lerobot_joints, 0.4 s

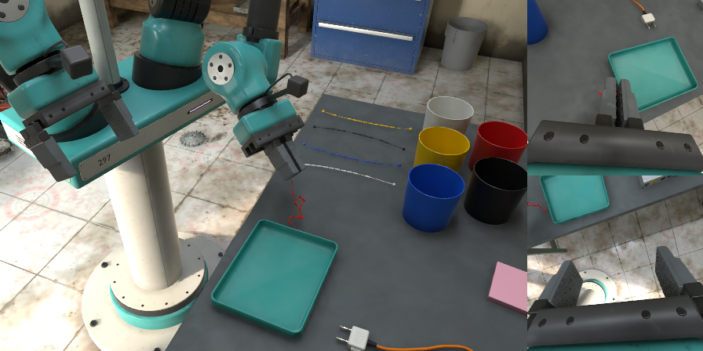R joints 11 -1 146 -97 8 -111, 453 -328 229, 55 5 -83, 15 -99 3, 94. L joints -25 45 127 -148 44 -31, 586 -84 115, 78 -17 -60, -21 -98 0, 4. Camera 920 -563 583, -49 60 -64, 77 63 0
{"right_j1.pos": 10.6, "right_j2.pos": -1.4, "right_j3.pos": 146.3, "right_j4.pos": -97.2, "right_j5.pos": 7.5, "right_j6.pos": -110.7, "right_grip.pos": 100, "left_j1.pos": -24.8, "left_j2.pos": 44.9, "left_j3.pos": 126.9, "left_j4.pos": -148.1, "left_j5.pos": 44.4, "left_j6.pos": -30.9, "left_grip.pos": 5}

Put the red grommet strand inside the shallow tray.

{"right_j1.pos": 10.6, "right_j2.pos": -1.4, "right_j3.pos": 146.3, "right_j4.pos": -97.3, "right_j5.pos": 7.5, "right_j6.pos": -110.7, "right_grip.pos": 100, "left_j1.pos": -29.9, "left_j2.pos": 44.0, "left_j3.pos": 118.6, "left_j4.pos": -138.7, "left_j5.pos": 37.0, "left_j6.pos": -40.1, "left_grip.pos": 0}
